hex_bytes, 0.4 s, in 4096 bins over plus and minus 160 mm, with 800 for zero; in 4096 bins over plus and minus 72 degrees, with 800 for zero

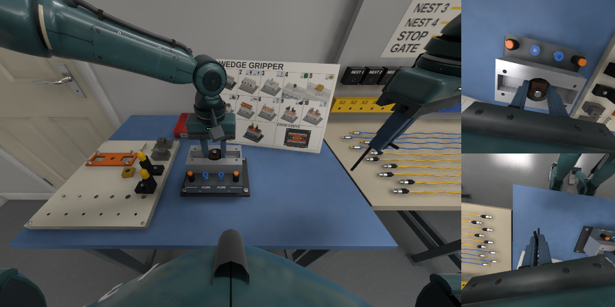R 275 176 219, -1 100 3, -93 0 -36, 4. L -44 299 313, 0 100 0, -100 0 0, 35. Base. Head 0 43. Camera 1245, 0 68 73, 100 0 0

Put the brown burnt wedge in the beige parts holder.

800800800800800800FFF802802769800800800FFF800800800800800
